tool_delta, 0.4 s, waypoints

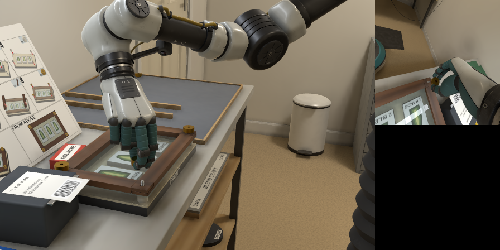R -74 330 710, 0 100 0, 46 0 -89, 18, tips 15 30 125, 24 63 126, 6 62 125, -10 43 56, -22 42 51. Base. Camera 434, 1 35 94, 100 -3 0

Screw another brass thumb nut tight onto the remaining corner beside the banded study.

R503499502500500501486t502513497i499491497m500497499r500500500l501499501 B500500500
